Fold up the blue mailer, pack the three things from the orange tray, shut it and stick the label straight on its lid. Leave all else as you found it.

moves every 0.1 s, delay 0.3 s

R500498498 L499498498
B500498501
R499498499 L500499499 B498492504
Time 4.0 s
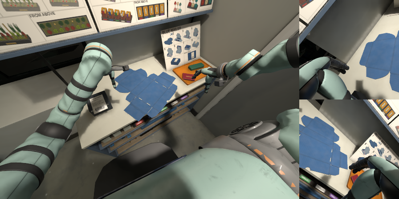C556 R562589336500600500464500593081t513490603i518589604m503590605e594488274 L454589342500600500536500407081t513510603i518411604m503411605e418586275

L501499499 B496483509
B495475513
B494467517
B493460521
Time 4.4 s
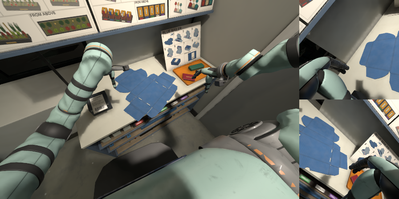C556 R563588337500600500464500593081t513490603i518589604m503590605e595488274 L454589342500600500536500407081t513510603i518411604m503411605e419586276

B491454525
B490448528
B490442530
B490439532
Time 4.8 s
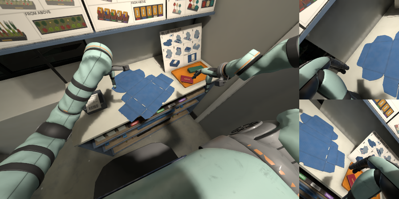C556 R562589337500600500464500593081t513490603i518589604m503590605e592488273 L454589342500600500536500407081t513510603i518411604m503411605e417586276

B489435534
B488433535
B488431536
B488431536
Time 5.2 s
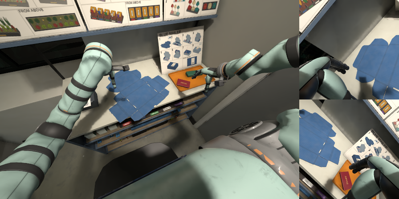C556 R562589337500600500464500593081t513490603i518589604m503590605e591488273 L454589342500600500536500407081t513510603i518411604m503411605e416586276

B488433535
B489435534
B489438533
B489442531
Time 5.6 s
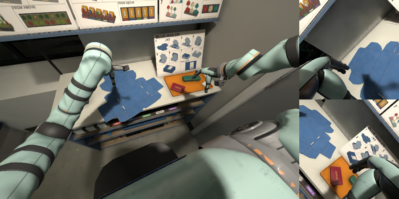C556 R562589337500600500464500593081t513490603i518589604m503590605e590488273 L454589342500600500536500407081t513510603i518411604m503411605e415586276

B490447528
B492452525
B493458522
B493466518
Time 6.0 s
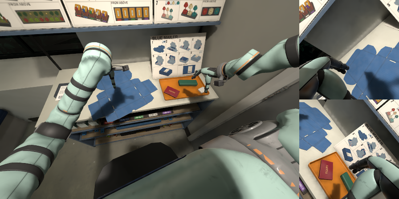C556 R562589337500600500464500593081t513490603i518589604m503590605e590488273 L453589342500600500536500407081t513510603i518411604m503411605e415586276

B495474514
B497482510
B498490505
hold
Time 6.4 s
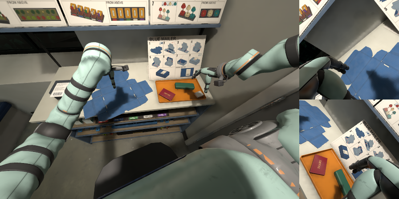C557 R561589336500600499464500593081t513490603i518589604m503590605e591488273 L453589342500600500536500407081t513510603i518411604m503411605e416586275

hold
hold
hold
hold
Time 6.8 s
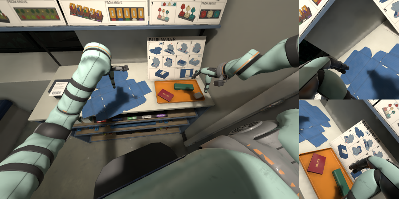C556 R562589336500600500464500593081t513490603i518589604m503590605e593488274 L453589342500600500536500407081t513510603i518411604m503411605e418586275

hold
hold
hold
hold
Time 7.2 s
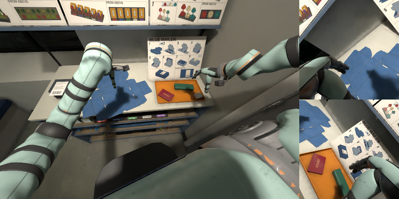C556 R562589337500600500464500593081t513490603i518589604m503590605e594488274 L454589342500600500536500407081t513510603i518411604m503411605e419586276

R499504499e502507502 L499504499e490497503
R500513499e504517502 L500513499e488505505
R500520500e505525501 L500521500e489514506
R500522500e506528500 L499523500e488516507
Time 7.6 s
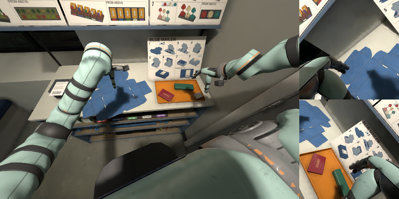C556 R562589337500600500464500593081t513490603i518589604m503590605e594488274 L454589342500600500536500407081t513510603i518411604m503411605e419586276

R499521499e506527499 L499521499e492519507
R499516497e501522496 L500515498e497521508
R500507497e496513494 L500505497e500515508
R500499497e497504496
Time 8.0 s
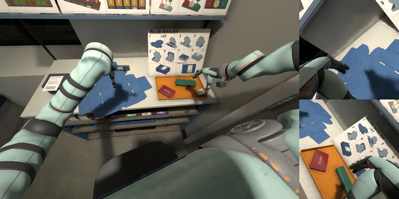C558 R564590333500600500464500593081t513490603i518589604m503590605e598489271 L455590339500600500536500407081t513510603i518411604m503411605e414581274

hold
R500498498
L500499498
hold
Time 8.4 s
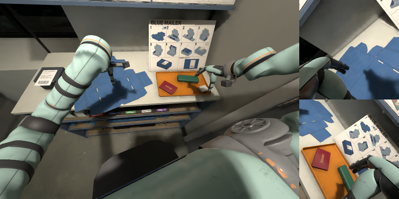C560 R565586329500600500464500593081t513490603i518589604m503590605e599488264 L457587335500600500536500407081t513510603i518411604m503411605e415581274

Lm500501500
Li498500500m500513500
Li497500500m500540488
Li496500500m501547471
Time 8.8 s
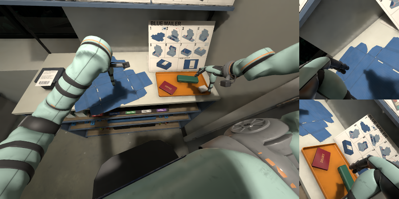C559 R565587330500600500464500593081t513490603i518589604m503590605e599489265 L456587336500600500536500407081t513510603i518411604m503411605e415581274

Li497500500m502536460
Lm502516469
Li499500500
Lm500501494
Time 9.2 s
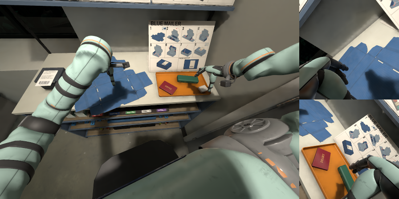C559 R565587330500600500464500593081t513490603i518589604m503590605e599489265 L456587336500600500536500407065t513510603i514411604m504455586e415581274

hold
Rm500499500 Lm500500499
Ri498500500m500487500
Ri497500500m500460488
Ri496500500m501453471
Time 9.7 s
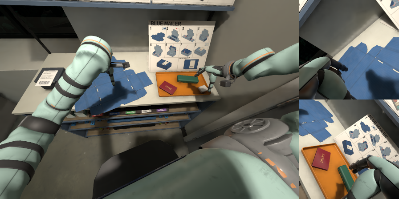C559 R565587330500600500464500593081t513490603i518589604m503590605e599489265 L456587336500600500536500407061t513511603i513411604m505463562e415581274

Ri497500500m502464460
Rm502484469
Ri499500500
Rm500499494
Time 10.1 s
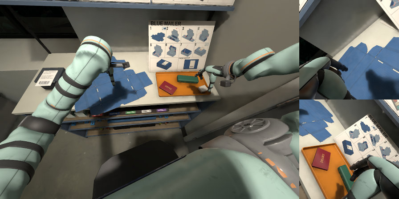C559 R565587330500600500464500593069t513490603i515589604m503553594e599489265 L456587336500600500536500407061t513511603i513411604m505463562e415581274

hold
Rm500500499 B501504502
B503516507
B505527512
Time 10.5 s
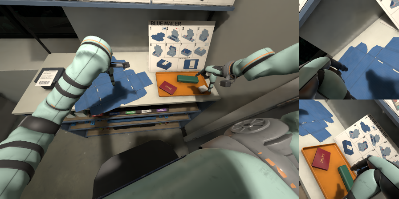C559 R565587330500600500464500593061t513489603i513589604m505537563e599489265 L456587336500600500536500407061t513511603i513411604m505463562e415581274

B505530513
B504523510
hold
hold
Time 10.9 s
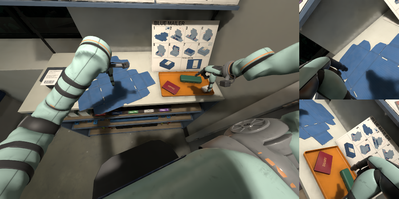C560 R564587330499600500464500593061t513489603i513589604m505537562e596489265 L455587335499600500536500407061t513511603i513411604m505463562e411581273

hold
hold
hold
hold
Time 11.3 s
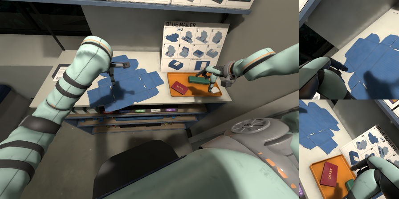C559 R566586330500600500464500593061t513489603i513589604m505537562e601489265 L458587336501600500536500407061t513511603i513411604m505463562e417581275

hold
hold
hold
R492509507500502499500t500504501i500496501 L500503503500503500500t500496501i500504501
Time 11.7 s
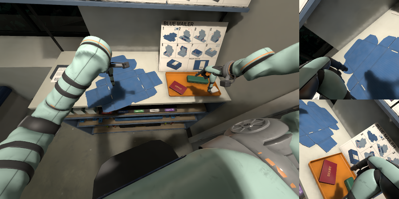C559 R565587330500600500464500593061t513489603i513589604m505537562e599489265 L456587336500600500536500407061t513511603i513411604m505463562e415581274

R480519516499504498500t500508501i500491500 L497509508500507500500t500492501i500509500
R472524522499504497500t500511496i500489496 L496513513500509500500t500489496i500511495
R467524525499504497500t500513490i500487488 L496513514500510500500t500487490i500513488
R472518523500505498500t500512487i500489487 L497510512501509499500t500488487i500511487
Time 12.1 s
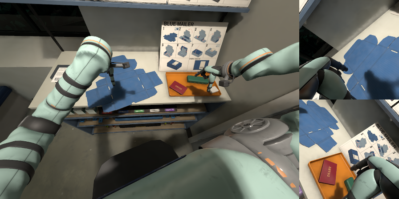C559 R564589331500600500465500594060t513490603i513588604m505537562e600491269 L456588336500600500534500406060t513510603i513412604m505463562e414582274

R481512517500505499500t500508492i500495495e535615519 L498507510501507499500t500492492i500503496
R483509513500504499500t500505499i500495499m500500499e512598518 L498506508501506500500t500495499i500505498m500500499e498500499
R474511516500503499500t500499499i500499499m500499500 L497507510501506500500t500501499i500501498m500501500e497498499
R465513523500504498500t500502499i500499499 L495511514501508500500t500498499i500502499m500501500
